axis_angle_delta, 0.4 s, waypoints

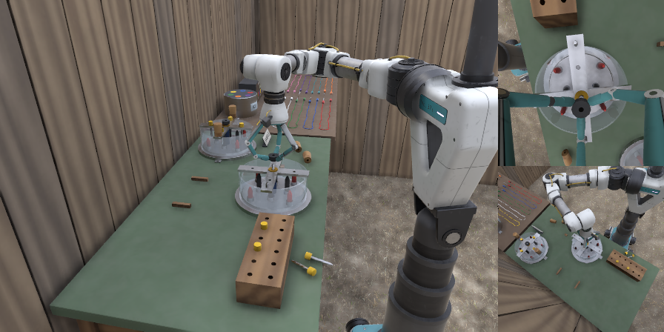R 394 -264 115, 0 0 -100, 64 -77 0, 26, tips 0 -18 167, 17 10 166, -17 10 166. Base. Camera 489 738 625, -2 -89 -45, -100 3 -2

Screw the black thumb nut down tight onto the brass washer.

position: 0.0 0.1 -0.4; rotation: 0.23 -0.11 0.97 0.6; gripper: 1.1; thumb: 0.0 0.6 -0.3; index: -0.8 -0.3 -0.4; middle: 0.9 -0.4 -0.5
base: 0.0 0.0 0.0
